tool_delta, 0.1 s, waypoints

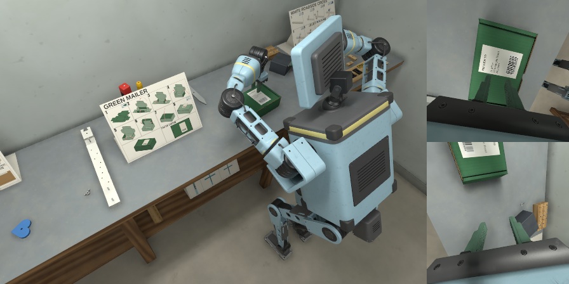R 441 855 1191, -27 90 34, -56 -43 70, 50. L 224 907 1088, 9 99 7, 61 0 -79, 30. Base. Camera 1053, 0 78 62, 100 0 0

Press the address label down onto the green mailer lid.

R500499500500500500500 L542488551500493500500 B500500500
